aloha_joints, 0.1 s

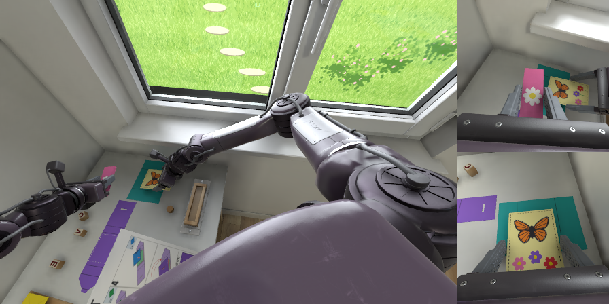R joints 69 27 -106 85 -20 -15 -98, 553 31 822, 41 51 -76, 78 -62 0, 90. L joints 57 68 -78 117 -26 -28 -91, 552 178 956, 68 -31 -67, -42 -91 0, 36. Torso joints 772. Base. Camera 119 -36 1474, 51 -30 -81, -50 -86 0
[0.989, 1.181, -1.364, 2.039, -0.449, -0.495, -1.596, 0.32, 1.204, 0.479, -1.855, 1.483, -0.345, -0.269, -1.704, 0.82, 0.772, 0.000, 0.000, 0.000]

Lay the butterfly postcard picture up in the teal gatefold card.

[0.989, 1.182, -1.364, 2.039, -0.448, -0.495, -1.597, 0.31, 1.175, 0.412, -1.845, 1.386, -0.276, -0.236, -1.735, 0.81, 0.772, 0.000, 0.000, 0.000]
